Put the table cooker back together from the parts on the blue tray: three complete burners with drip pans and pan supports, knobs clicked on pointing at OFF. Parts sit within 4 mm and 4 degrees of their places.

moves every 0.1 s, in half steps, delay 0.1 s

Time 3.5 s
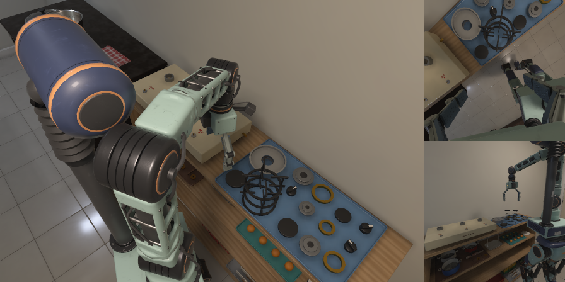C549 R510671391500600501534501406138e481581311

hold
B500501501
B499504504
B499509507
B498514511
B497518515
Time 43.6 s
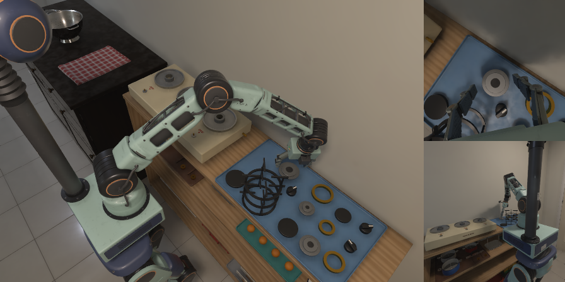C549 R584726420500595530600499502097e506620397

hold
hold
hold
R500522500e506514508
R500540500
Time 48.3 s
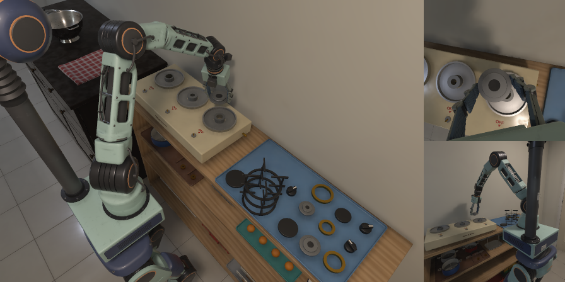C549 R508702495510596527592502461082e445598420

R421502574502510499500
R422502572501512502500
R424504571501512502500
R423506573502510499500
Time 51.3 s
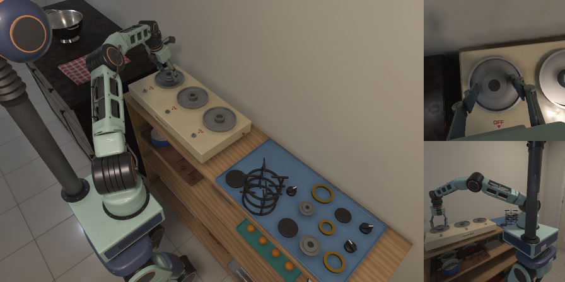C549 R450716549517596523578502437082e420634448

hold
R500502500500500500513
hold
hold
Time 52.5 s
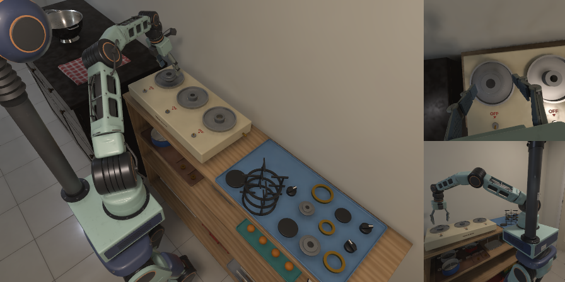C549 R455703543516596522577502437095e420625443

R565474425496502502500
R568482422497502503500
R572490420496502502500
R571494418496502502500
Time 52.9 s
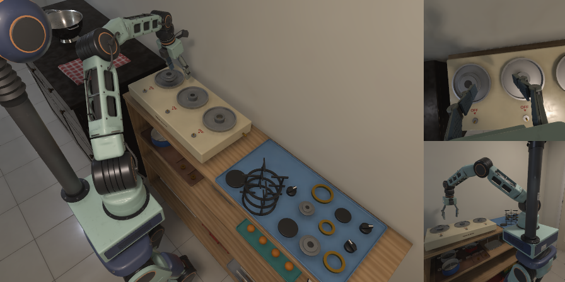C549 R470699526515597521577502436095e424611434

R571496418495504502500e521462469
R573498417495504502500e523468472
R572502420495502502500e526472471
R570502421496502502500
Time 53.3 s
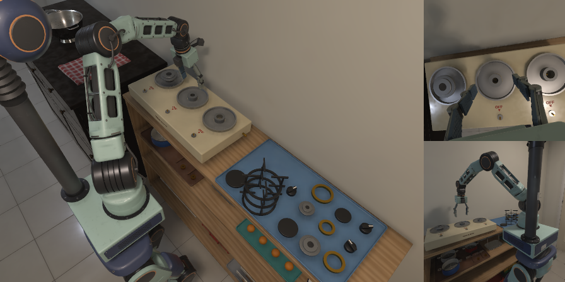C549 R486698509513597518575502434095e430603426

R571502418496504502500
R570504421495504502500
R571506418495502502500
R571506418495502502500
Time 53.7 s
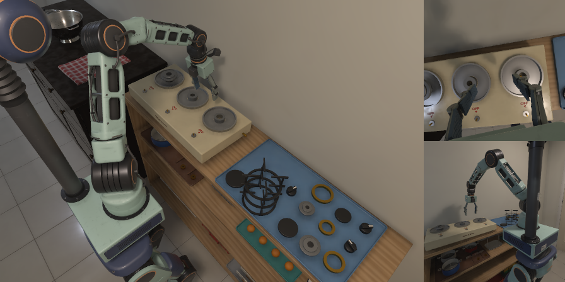C549 R502699491512598516574502433095e438598420

R572504420497504503500e533490485
R572506420497504503500
R571506418495502502500
R570506421495502502500
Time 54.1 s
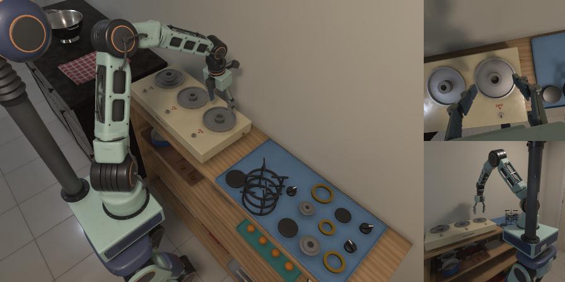C549 R517701473510599513573502431095e446596417

R569508419495502502500
R568508422496504502500
R572508420496504502500e540508497
R570508421497502503500e542512501
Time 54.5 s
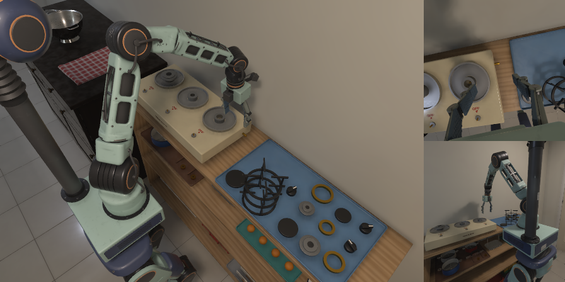C549 R531702458508599511571502430095e453596415

R570510421497502503500
R571510418496504502500
R570510416495504502500
R569510419
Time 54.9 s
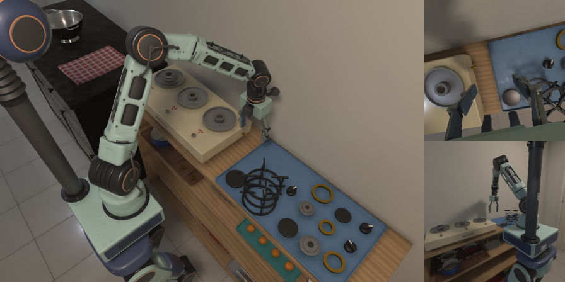C549 R549704438505600508570502428095e467599414

R569512419496502502500
R569512419496502502500e558528494
R568514422496502502500e558532494
R567516420496504502476e562532486
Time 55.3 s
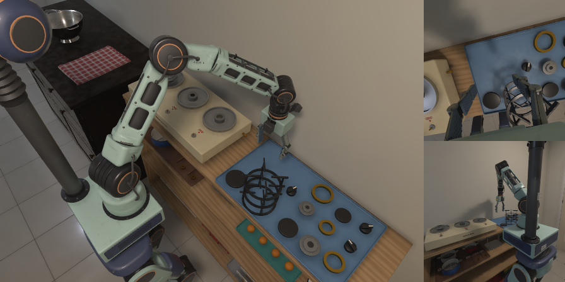C549 R562707422504600506569502428095e477603412

R568518415496504502500e565534480
R566520416496502502500e566538477
R563524420498502501500e565542473
R561528420498502501500
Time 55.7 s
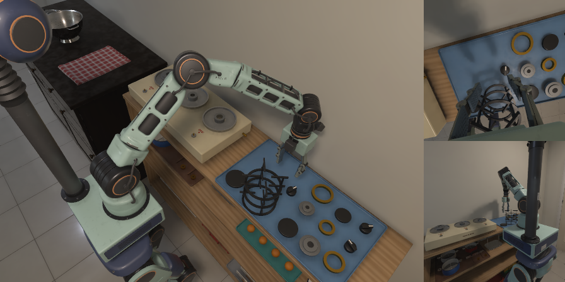C549 R577711404502600503568501426071e491611408

R561532416496502502500
R555538421
R545544428498502501500
R531544442498502501500
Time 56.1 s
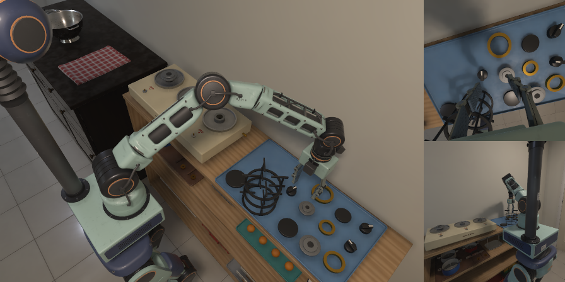C549 R590718387500600502567501425071e505622400

R518536461
R506524480
R500516491
hold
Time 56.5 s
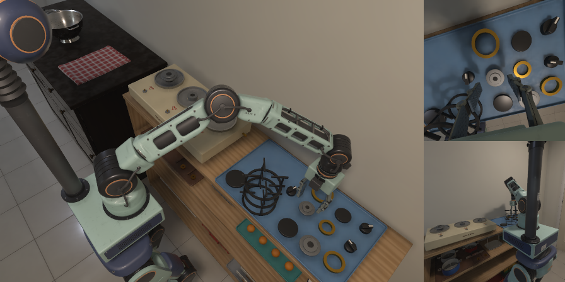C549 R593726379500600501566501425071e512629395

R500502500
R500500500
hold
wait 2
R500520500
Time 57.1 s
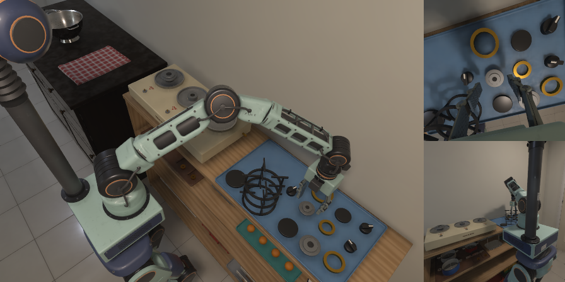C549 R593726379500600501566501425071e512629395

R502540499
R502542499
R500532500e509520509
R498522501e504514509
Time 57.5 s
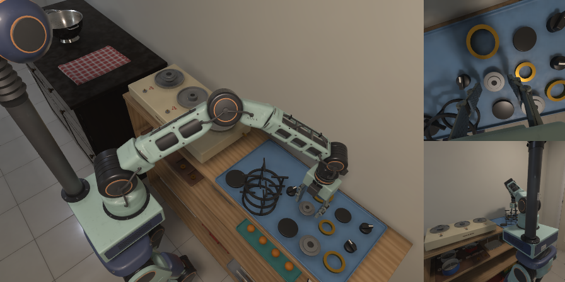C549 R594734379500600501566501425071e514633396

R501516502e503508503
R500508500
hold
hold
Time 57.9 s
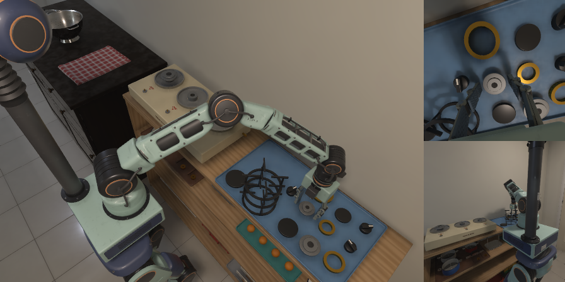C549 R594737379500600501566501425071e514634396

R500498500500500500460
R500500500498500501460
R502500499500500500460
R500500500500500500460
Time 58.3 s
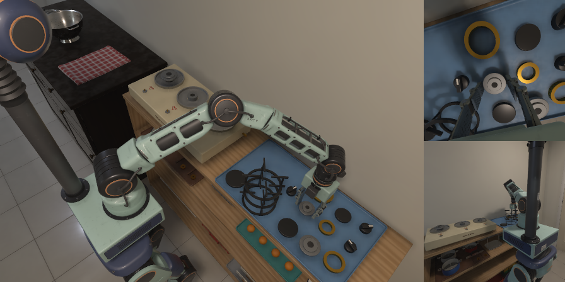C549 R594736379500600501566501425057e514634396

R500500500500500500490
R500500500500500500490
R500500500500500500490
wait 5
R500486500
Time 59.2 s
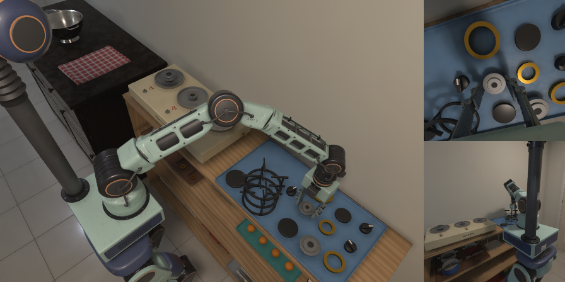C549 R594736379500600501566501425056e514634396

R499468503
R494452516
R484444533
R474438555
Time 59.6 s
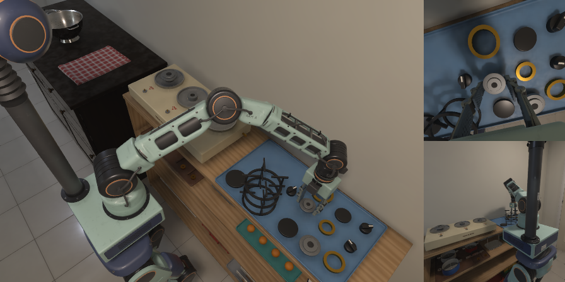C549 R593730380500600501566501425056e512630397

R465438568
R458446578
R457452585
R455456586e451472542
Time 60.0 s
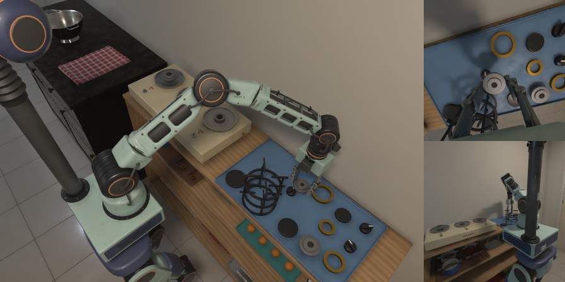C549 R584716397500600501566500425056e500618405

R453460586
R450464585
R448464584
R442466582
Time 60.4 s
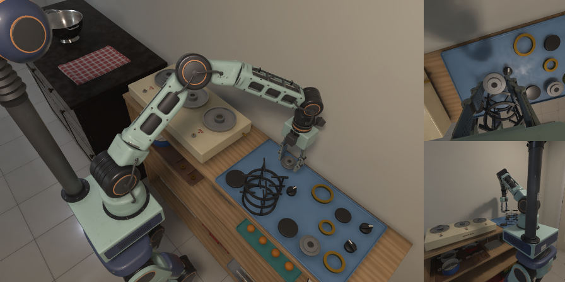C549 R574708416500600500566500425056e488612413

R439470580
R430476575e443476523
R425482568e440476522
R421492568
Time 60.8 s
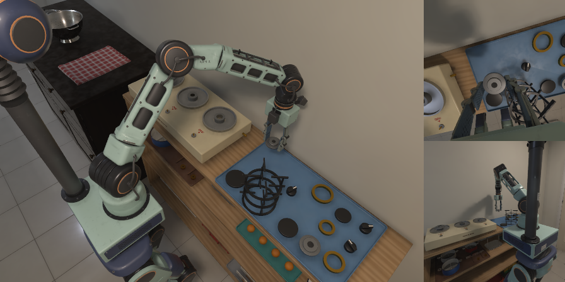C549 R559702432500600500566501425056e475606418

R421498568
R422502572
R425504573499500503500
R426506574
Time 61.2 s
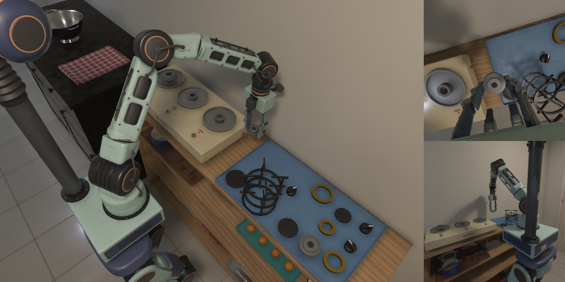C549 R544701446499600500566501425056e465603419

R428506574e456500519
R428506575e457502521
R429506577e461506520
R432506578e465508520
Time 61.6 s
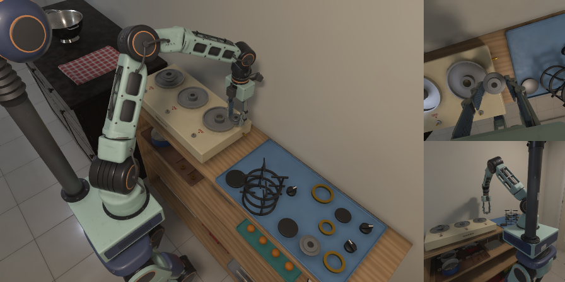C549 R525703464498600500566501425056e453603424

R431506576e466510522
R430506579e468514521
R428508580e469518523
R430508579e472520526
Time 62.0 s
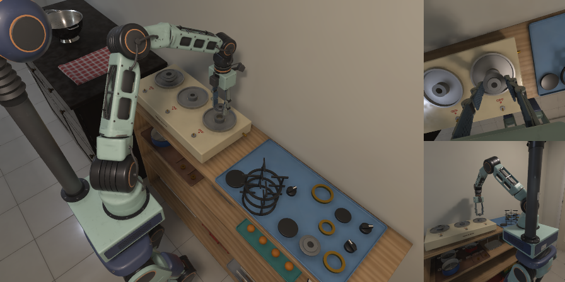C549 R512704479498600500566501425056e448605428

R433506580e473522527
R433508580503500501500e475526528
R430510579e477530528
R437508574e479532527
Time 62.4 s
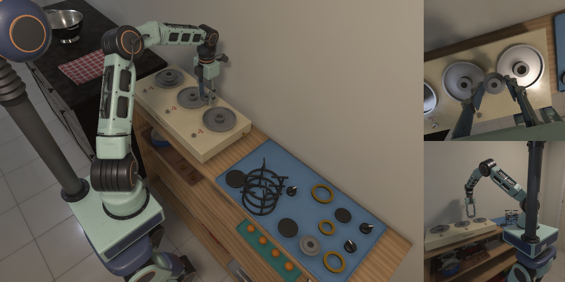C549 R496706497498600500566501425056e442610434

R444506566
R460506548
R473506532
R484504518
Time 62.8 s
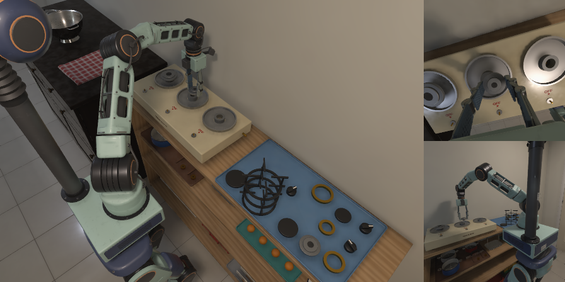C549 R483708511498600500566501425056e438618440

R491504510
hold
hold
hold
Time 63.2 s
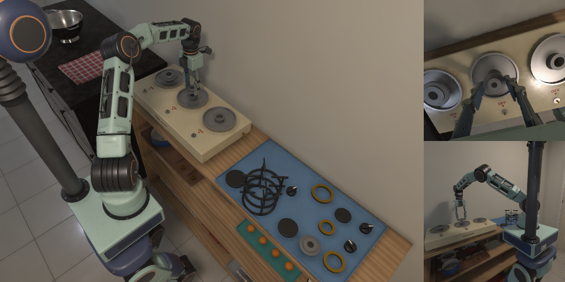C549 R481708513497600500566502425056e437619441

hold
hold
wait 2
R500510500
R500520500
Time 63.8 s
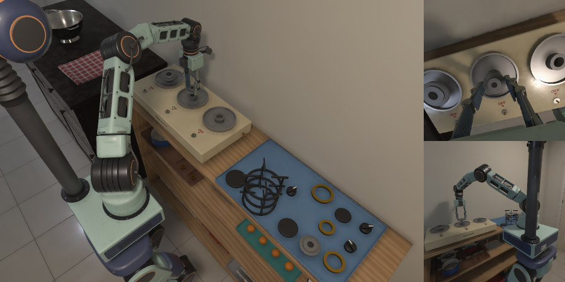C549 R481708513497600500566502425056e438618441

R500524500
R500524500
R500524500
R500522500
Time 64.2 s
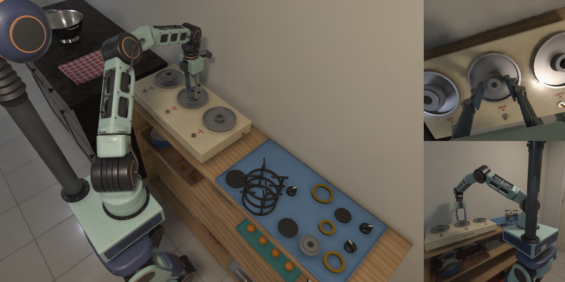C549 R482714513497600500566502425056e438620442

R500512500
R500504500
hold
hold
R500502500499500498513
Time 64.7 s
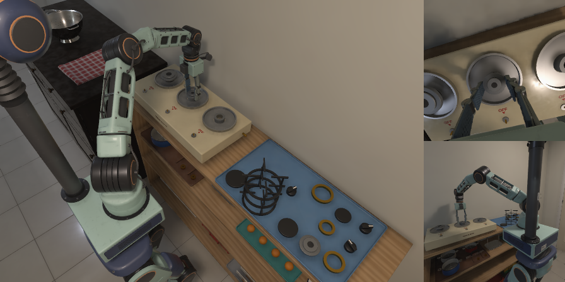C549 R482716513497600500566502425056e438621443

hold
hold
hold
R500488500
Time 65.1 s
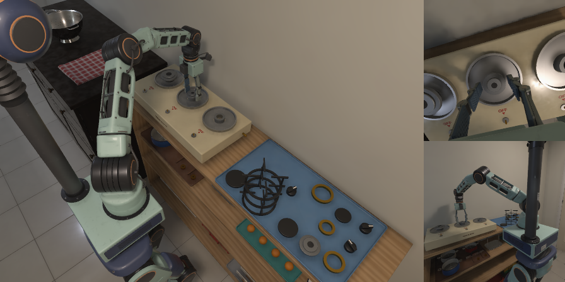C549 R482716513498600500566501425069e437621443

R500468500
R502452495
R509446485500502500500
R521448469500504500500
